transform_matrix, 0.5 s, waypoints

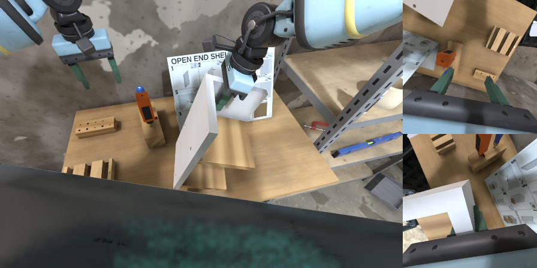R 464 20 280, -4 36 -93, 99 17 3, 18. L 470 342 311, -1 2 -100, -48 88 2, 72. Base. Head 9 53. Camera 97 11 626, 59 9 -80, 15 -99 0
right matrix: -0.168 0.985 -0.037 0.464 0.918 0.170 0.359 0.020 0.360 0.026 -0.933 0.280; gripper: 0.018
left matrix: -0.877 -0.480 -0.006 0.470 -0.480 0.877 0.017 0.342 -0.003 0.018 -1.000 0.311; gripper: 0.072
base: 0.000 0.000 0.000
head: 0.149 0.929

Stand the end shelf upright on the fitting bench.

right matrix: -0.169 0.985 -0.013 0.458 0.982 0.170 0.079 0.050 0.080 0.001 -0.997 0.267; gripper: 0.001
left matrix: -0.877 -0.480 -0.007 0.469 -0.480 0.877 0.017 0.342 -0.002 0.018 -1.000 0.310
